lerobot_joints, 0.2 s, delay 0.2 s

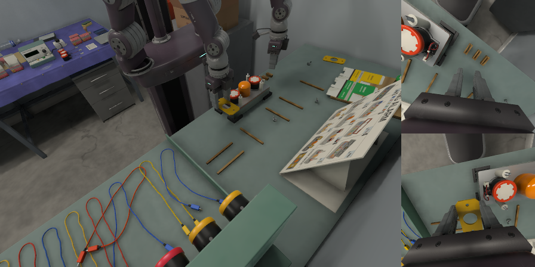R joints -28 15 35 103 -1 26 28, 362 -28 117, 1 0 -100, -1 100 0, 51. L joints 25 15 35 110 0 20 -1, 341 321 101, 0 0 -100, -41 91 0, 26. Torso joints 766. Base. Camera 805 -417 618, -56 34 -75, 64 76 -13
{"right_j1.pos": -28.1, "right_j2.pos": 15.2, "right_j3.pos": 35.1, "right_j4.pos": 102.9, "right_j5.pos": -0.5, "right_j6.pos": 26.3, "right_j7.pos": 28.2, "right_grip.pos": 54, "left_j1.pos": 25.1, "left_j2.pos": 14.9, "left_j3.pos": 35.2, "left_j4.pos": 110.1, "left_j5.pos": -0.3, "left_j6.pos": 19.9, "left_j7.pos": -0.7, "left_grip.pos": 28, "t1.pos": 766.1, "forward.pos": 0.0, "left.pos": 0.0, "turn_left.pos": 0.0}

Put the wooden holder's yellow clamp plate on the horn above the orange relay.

{"right_j1.pos": -41.9, "right_j2.pos": 13.7, "right_j3.pos": 31.8, "right_j4.pos": 101.7, "right_j5.pos": 0.5, "right_j6.pos": 32.5, "right_j7.pos": 42.1, "right_grip.pos": 44, "left_j1.pos": 25.1, "left_j2.pos": 15.0, "left_j3.pos": 35.2, "left_j4.pos": 110.0, "left_j5.pos": -0.2, "left_j6.pos": 19.9, "left_j7.pos": -0.7, "left_grip.pos": 28, "t1.pos": 766.1, "forward.pos": -0.1, "left.pos": -0.1, "turn_left.pos": 0.0}
